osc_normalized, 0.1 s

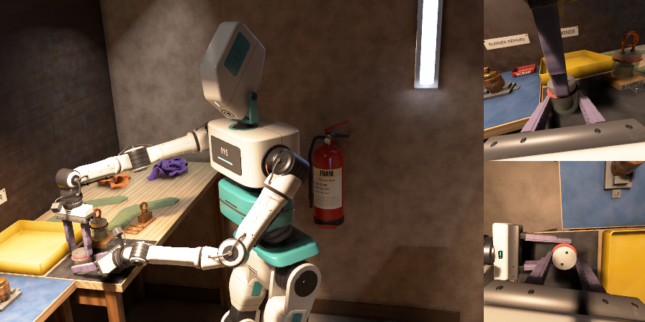R 624 -174 73, -1 0 -100, 56 -83 0, 58. L 625 -174 22, 54 -78 -31, -82 -57 0, 60. Base. Camera 954 1556 921, -46 -83 -32, -86 50 -6

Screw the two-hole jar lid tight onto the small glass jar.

[-0.004, 0.000, 0.000, 0.002, -0.004, -0.291, 0.16, 0.000, 0.000, 0.000, 0.000, 0.000, 0.000, 0.12, 0.000, 0.000, 0.000]
